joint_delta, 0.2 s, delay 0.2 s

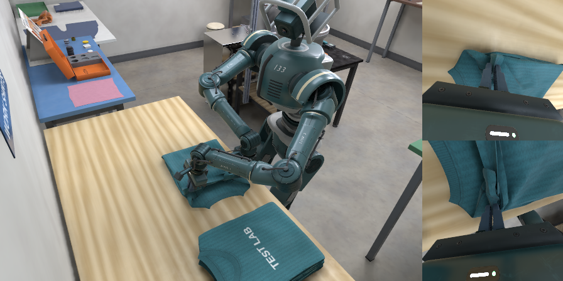R joints 77 -19 -112 84 -98 83 -79, 271 121 844, 1 -21 -98, 9 -97 21, 4. L joints 58 38 -76 93 67 -70 58, 493 135 851, 14 -22 -97, 9 -97 23, 7. Torso joints 444. Base. Camera 743 957 1751, -29 -73 -61, -93 36 2

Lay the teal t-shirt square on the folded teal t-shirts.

R485514509517471486509512 L500505497500497497497519 B500500500
